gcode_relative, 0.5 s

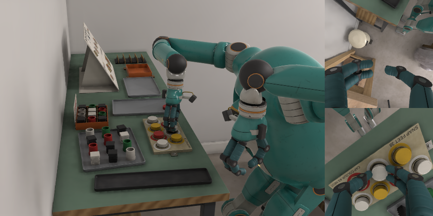R 379 -90 40, 5 8 -100, 51 85 9, 29, tips 0 -23 145, 12 23 146, -12 23 146. L 322 427 169, 0 0 -100, -93 -36 0, 22, tips 0 20 129, 12 -19 131, -12 -19 131. Base. Camera 665 1119 651, -18 -90 -40, -98 19 2

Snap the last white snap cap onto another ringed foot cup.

T1 G91 G1 X-0.5 Y-0.4 Z-10.3 A-3.5 B2.3 C0.0 S13.6
T2 G91 G1 X0.0 Y0.0 Z0.0 A0.0 B0.0 C0.0 S22.6
